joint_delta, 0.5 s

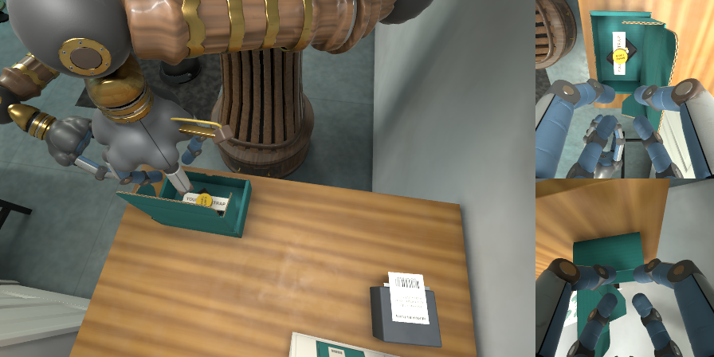R joints 24 15 -8 79 54 -100 -132, 651 -193 919, 9 78 -62, -57 55 61, 37, tips 0 -28 179, 28 0 179, 0 28 179, -28 0 179. L joints 22 55 -67 89 56 -103 -80, 711 11 1104, 0 -10 -99, 70 71 -7, 40, tips 0 30 178, 30 0 178, 0 -30 179, -30 0 178. Torso joints 552. Base. Camera 881 234 1531, -38 -10 -92, -17 98 -4

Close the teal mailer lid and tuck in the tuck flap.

R500545490419531475379501t500500500i500500500m500500500r500500500 L463542527412516520445501t500500500i500500500m500500500r500500500 B500500500
